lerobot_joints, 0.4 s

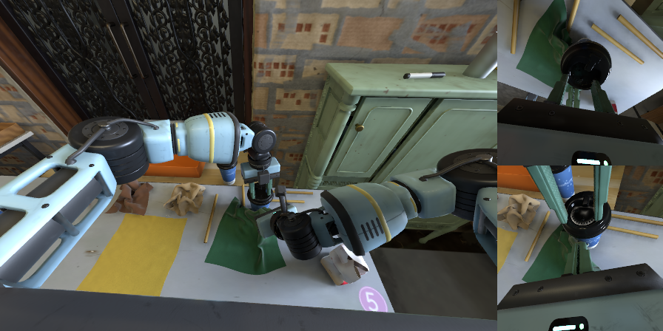R joints 106 26 -120 125 17 -66 99, 443 -31 134, 64 32 -70, 45 -89 1, 2. L joints 109 6 -103 72 103 -78 81, 494 -18 166, -16 -7 -99, 30 -95 2, 44. Torso joints 460. Base. Head 3 45. Camera 160 4 629, 71 4 -71, 5 -100 0
{"right_j1.pos": 105.7, "right_j2.pos": 25.5, "right_j3.pos": -120.0, "right_j4.pos": 124.7, "right_j5.pos": 17.2, "right_j6.pos": -66.1, "right_j7.pos": 98.9, "right_grip.pos": 2, "left_j1.pos": 108.9, "left_j2.pos": 6.0, "left_j3.pos": -102.8, "left_j4.pos": 72.2, "left_j5.pos": 103.2, "left_j6.pos": -77.8, "left_j7.pos": 81.1, "left_grip.pos": 40, "t1.pos": 459.6, "forward.pos": 0.0, "left.pos": 0.0, "turn_left.pos": 0.0, "pan.pos": 3.1, "tilt.pos": 45.1}

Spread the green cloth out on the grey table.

{"right_j1.pos": 106.0, "right_j2.pos": 25.4, "right_j3.pos": -119.8, "right_j4.pos": 125.0, "right_j5.pos": 17.3, "right_j6.pos": -66.3, "right_j7.pos": 99.0, "right_grip.pos": 0, "left_j1.pos": 108.1, "left_j2.pos": 5.7, "left_j3.pos": -103.7, "left_j4.pos": 71.3, "left_j5.pos": 102.7, "left_j6.pos": -77.8, "left_j7.pos": 81.0, "left_grip.pos": 40, "t1.pos": 459.1, "forward.pos": -0.2, "left.pos": 0.0, "turn_left.pos": 0.0, "pan.pos": 3.1, "tilt.pos": 45.0}
